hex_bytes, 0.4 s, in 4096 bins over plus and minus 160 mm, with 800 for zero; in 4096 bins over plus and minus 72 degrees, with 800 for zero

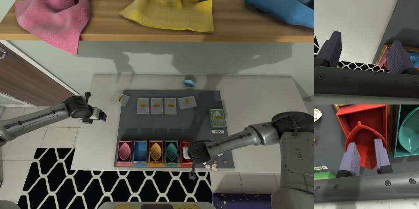R 178 726 -2, 0 100 0, -100 0 1, 28. L -335 655 177, 0 100 0, 100 0 -1, 81. Base. Head 0 69. Camera 822, 0 93 36, 100 0 0

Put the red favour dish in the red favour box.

7FD8148CD7F17F17FBAC8800800800800800800249800800800800800
